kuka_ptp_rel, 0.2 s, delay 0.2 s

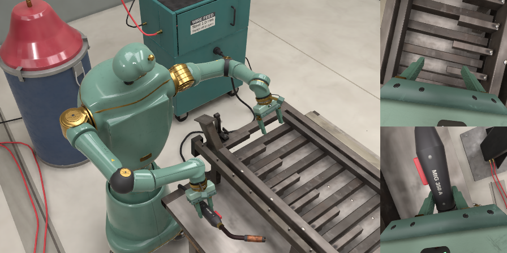R joints 92 0 -105 84 -147 91 73, 520 56 822, 38 -3 -92, -13 -99 -2, 41. L joints -24 67 48 123 -143 103 -18, 407 507 955, 44 7 -90, 2 -100 -8, 90. Torso joints 268. Camera 1294 -546 2247, -59 41 -69, 58 81 -2

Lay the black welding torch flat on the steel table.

R: PTP_REL {A1 -1.16, A2 -2.28, A3 -1.22, A4 -5.59, A5 0.99, A6 -3.14, A7 -1.29}
R: GRIP(30.7)
L: PTP_REL {A1 0.09, A2 0.08, A3 -0.24, A4 -0.16, A5 0.04, A6 -0.16, A7 0.06}
